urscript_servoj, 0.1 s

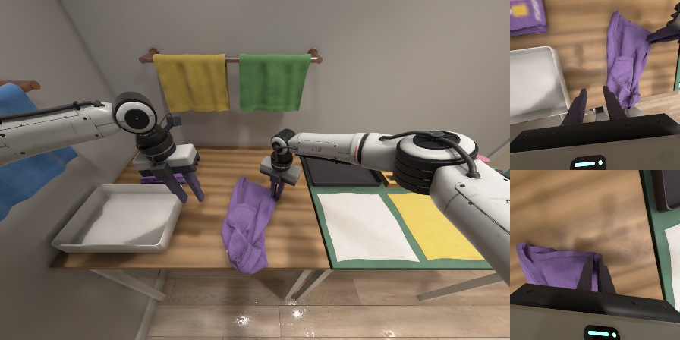R joints 84 11 -110 59 -85 69 78, 559 -83 794, 1 0 -100, -49 -87 -1, 11. L joints 91 49 -92 107 95 -82 -122, 443 181 942, 0 -14 -99, 0 -99 14, 40. Torso joints 373. Base. Head 0 45. Camera 150 0 1345, 71 0 -71, 0 -100 0
servoj([1.4633, 0.1855, -1.9149, 1.0283, -1.4752, 1.1986, 1.3568]) # right
rq_move(233) # right
servoj([1.5969, 0.8512, -1.6036, 1.8664, 1.6601, -1.4355, -2.1340]) # left
rq_move(176) # left
set_torso([0.373])
set_base([0.000, 0.000, 0.0000])
set_head([0.0014, 0.7866])

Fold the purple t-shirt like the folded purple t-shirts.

servoj([1.4555, 0.1769, -1.9165, 1.0146, -1.4760, 1.1967, 1.3438]) # right
rq_move(239) # right
servoj([1.5966, 0.8500, -1.6036, 1.8635, 1.6608, -1.4359, -2.1358]) # left
